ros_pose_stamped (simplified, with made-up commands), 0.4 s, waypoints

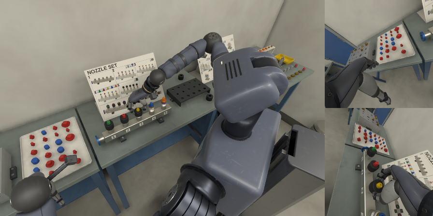R 507 -92 126, -1 0 -100, 81 58 -1, 33, tips 14 22 124, 24 70 125, 6 71 125, -10 42 56, -22 41 51. L 471 389 167, 0 0 -100, -100 0 0, 96, tips 15 12 123, 21 -106 124, 4 -106 125, -13 -107 122, -28 -104 102. Base. Camera 56 359 761, 39 -60 -70, -83 -56 1
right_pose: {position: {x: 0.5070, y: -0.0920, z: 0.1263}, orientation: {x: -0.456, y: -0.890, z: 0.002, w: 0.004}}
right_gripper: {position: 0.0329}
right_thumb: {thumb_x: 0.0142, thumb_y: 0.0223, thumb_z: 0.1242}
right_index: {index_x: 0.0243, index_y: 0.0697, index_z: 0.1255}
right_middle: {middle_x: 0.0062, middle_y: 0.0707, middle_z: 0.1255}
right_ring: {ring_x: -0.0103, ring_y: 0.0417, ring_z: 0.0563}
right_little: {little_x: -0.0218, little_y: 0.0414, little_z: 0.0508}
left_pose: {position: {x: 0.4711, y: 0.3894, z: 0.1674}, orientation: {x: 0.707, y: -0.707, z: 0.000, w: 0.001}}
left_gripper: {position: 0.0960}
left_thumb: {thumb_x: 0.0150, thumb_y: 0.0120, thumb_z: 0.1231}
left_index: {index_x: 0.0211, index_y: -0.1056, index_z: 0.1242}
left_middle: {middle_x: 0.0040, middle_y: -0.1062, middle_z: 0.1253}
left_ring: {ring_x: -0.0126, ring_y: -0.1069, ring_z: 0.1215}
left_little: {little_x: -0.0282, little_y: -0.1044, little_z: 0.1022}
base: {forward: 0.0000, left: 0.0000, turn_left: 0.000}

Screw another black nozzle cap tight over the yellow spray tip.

right_pose: {position: {x: 0.5072, y: -0.0920, z: 0.1261}, orientation: {x: -0.759, y: -0.651, z: 0.000, w: -0.001}}
right_gripper: {position: 0.0179}
right_thumb: {thumb_x: 0.0181, thumb_y: 0.0421, thumb_z: 0.1192}
right_index: {index_x: 0.0223, index_y: 0.0587, index_z: 0.1230}
right_middle: {middle_x: 0.0059, middle_y: 0.0605, middle_z: 0.1221}
right_ring: {ring_x: -0.0102, ring_y: 0.0437, ring_z: 0.0554}
right_little: {little_x: -0.0214, little_y: 0.0414, little_z: 0.0507}
left_pose: {position: {x: 0.4706, y: 0.3894, z: 0.1677}, orientation: {x: 0.707, y: -0.707, z: 0.000, w: 0.000}}
